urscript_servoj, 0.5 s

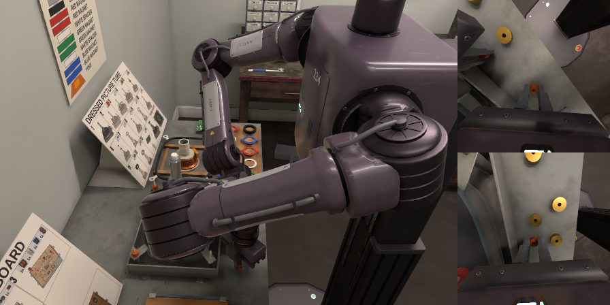R joints 67 28 -121 111 -56 -34 82, 256 -97 23, 0 0 -100, -100 6 0, 16. L joints 73 5 -129 105 -54 -26 49, 240 17 23, 0 0 -100, -66 75 0, 17. Torso joints 796. Base. Camera 301 567 834, -3 -79 -61, -100 2 2
servoj([1.1620, 0.4867, -2.1135, 1.9364, -0.9796, -0.5906, 1.4277]) # right
rq_move(218) # right
servoj([1.2775, 0.0901, -2.2485, 1.8336, -0.9439, -0.4588, 0.8522]) # left
rq_move(216) # left
set_torso([0.796])
set_base([0.000, 0.000, 0.0000])

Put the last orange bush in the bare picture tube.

servoj([1.3623, 0.8045, -2.0757, 2.1776, -1.0835, -0.4840, 1.4914]) # right
rq_move(229) # right
servoj([1.4847, 0.1796, -2.0829, 1.9554, -1.1052, -0.2690, 0.8885]) # left
rq_move(229) # left
set_base([0.000, 0.000, 0.0002])
